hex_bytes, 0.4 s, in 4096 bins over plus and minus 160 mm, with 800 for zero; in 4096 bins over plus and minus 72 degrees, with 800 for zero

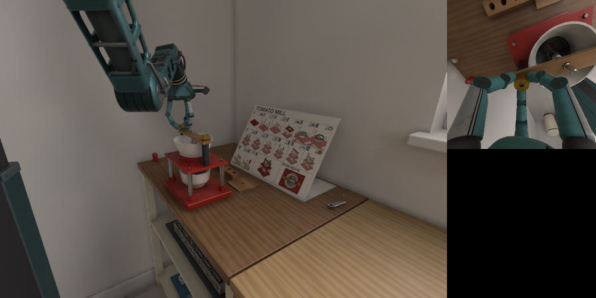R -151 185 837, 0 100 0, -29 0 -96, 25, tips 0 -20 153, 18 10 153, -18 11 153. Base. Camera 420, 0 32 95, 100 1 0

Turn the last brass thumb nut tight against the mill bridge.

7F78067FA8037FFC1FF668008FD77B6C074B73890E75D747800800800
